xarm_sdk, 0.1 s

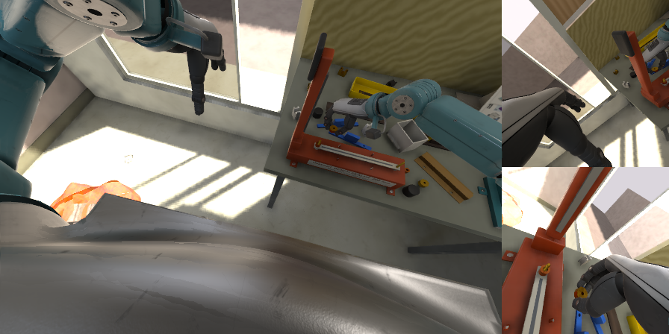R 545 -156 870, 0 -1 -100, 65 76 -1, 18, tips 16 30 125, 24 62 125, 7 63 126. L 387 158 1107, 0 0 -100, -100 0 0, 96, tips 15 12 123, 21 -106 124, 4 -106 125. Base. Camera 122 14 1359, 42 10 -90, 24 -97 0
right.set_servo_cartesian([544.9, -156.3, 870.4, -179.6, 0.4, 139.7])
right.set_gripper_position(159)
right.move_thumb(15.5, 29.7, 124.5)
right.move_index(24.4, 62.3, 125.1)
right.move_middle(6.6, 62.9, 125.9)
left.set_servo_cartesian([387.4, 157.9, 1106.9, 180.0, 0.0, -90.0])
left.set_gripper_position(850)
left.move_thumb(15.2, 12.0, 123.1)
left.move_index(21.2, -105.7, 124.2)
left.move_middle(4.1, -106.2, 125.3)
base.move(0.0, 0.0, 0.0)

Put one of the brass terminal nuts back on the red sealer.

right.set_servo_cartesian([519.2, -139.8, 906.4, -179.6, 0.4, 129.7])
right.set_gripper_position(29)
right.move_thumb(14.5, 37.7, 122.6)
right.move_index(23.9, 59.7, 124.3)
right.move_middle(6.6, 57.9, 123.9)
left.set_servo_cartesian([387.3, 157.9, 1107.0, 180.0, 0.0, -90.0])
